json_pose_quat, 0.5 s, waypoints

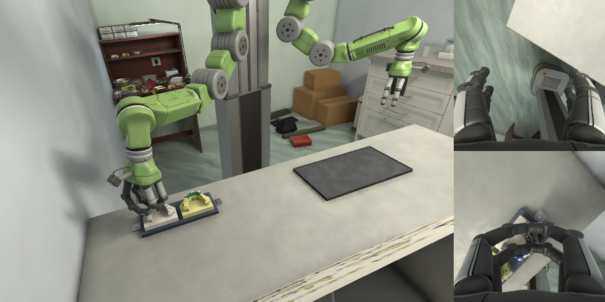R 297 -661 50, 9 -18 -98, -89 -46 0, 0, tips 18 -7 130, 18 5 131, -18 7 130, -18 -5 129. L 399 381 121, 0 0 -100, 23 -97 0, 126, tips 18 74 147, 18 -74 147, -18 -74 147, -18 74 147. Base. Camera 843 -742 504, -73 47 -50, 57 81 -7
{"right": {"position": [0.297, -0.661, 0.050], "rotation": [0.052, 0.851, -0.516, 0.086], "gripper": 0.000, "thumb": [0.018, -0.007, 0.130], "index": [0.018, 0.005, 0.131], "middle": [-0.018, 0.007, 0.130], "ring": [-0.018, -0.005, 0.129]}, "left": {"position": [0.399, 0.381, 0.121], "rotation": [0.000, -0.993, -0.115, 0.000], "gripper": 0.126, "thumb": [0.018, 0.074, 0.147], "index": [0.018, -0.074, 0.147], "middle": [-0.018, -0.074, 0.147], "ring": [-0.018, 0.074, 0.147]}, "base": [0.000, 0.000, 0.000]}

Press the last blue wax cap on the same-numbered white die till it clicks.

{"right": {"position": [0.296, -0.659, 0.061], "rotation": [0.054, 0.851, -0.515, 0.088], "thumb": [0.018, -0.006, 0.130], "index": [0.018, 0.001, 0.128], "middle": [-0.018, 0.002, 0.128], "ring": [-0.018, -0.002, 0.129]}, "left": {"position": [0.399, 0.380, 0.122], "rotation": [0.001, -0.993, -0.115, 0.000]}}
